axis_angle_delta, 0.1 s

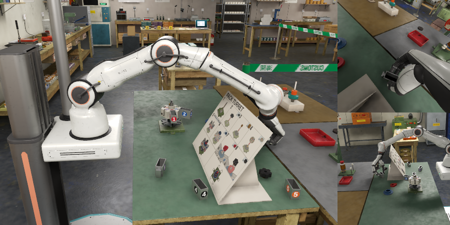R 769 -32 903, -33 18 -93, 88 42 -23, 31, tips 22 42 176, 34 94 178, 9 94 177, -14 57 92, -30 56 83. Base. Camera 269 -1055 1489, 11 92 -38, 99 -11 1

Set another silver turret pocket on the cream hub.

position: 0.0 0.0 -0.6; rotation: 0.02 -0.91 -0.42 0.1; gripper: 3.7; thumb: 0.0 -0.4 0.1; index: 0.0 0.1 0.0; middle: 0.0 0.1 0.0; ring: 0.0 0.0 0.2; little: 0.1 0.0 0.1
base: 0.0 0.0 0.0
